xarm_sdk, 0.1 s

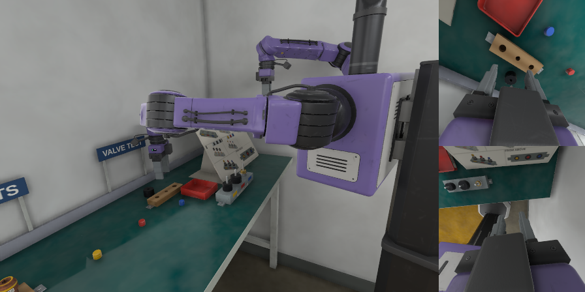R 460 -180 348, 0 0 -100, 39 -92 0, 31. L 621 283 96, -1 0 -100, -66 75 0, 60. Base. Camera -122 651 419, 71 -65 -27, -68 -73 -5
right.set_servo_cartesian([460.1, -180.4, 347.6, 179.9, -0.2, 22.8])
right.set_gripper_position(281)
left.set_servo_cartesian([621.3, 283.1, 95.6, 179.9, -0.4, -139.0])
left.set_gripper_position(546)
base.move(0.0, 0.0, 0.0)

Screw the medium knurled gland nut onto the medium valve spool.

right.set_servo_cartesian([460.1, -180.4, 347.5, 180.0, -0.2, 22.8])
left.set_servo_cartesian([655.2, 320.7, 79.9, 180.1, -0.1, -122.2])
